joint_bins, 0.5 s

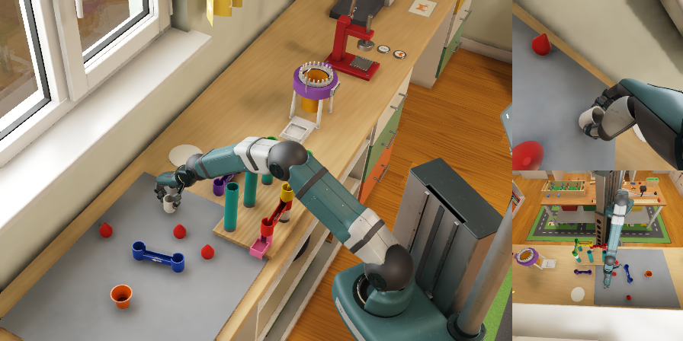R joints 68 59 73 11 0, 342 -655 53, 0 0 -100, 37 -93 0, 30, tips 15 22 124, 21 67 125, 4 68 125. Torso joints 582. Base. Camera 854 676 1573, -37 -61 -70, -88 48 5

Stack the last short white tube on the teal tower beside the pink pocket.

131 83 165 136 130 41 127 123 129 128 130 128 128 128 128 128 128 128 128
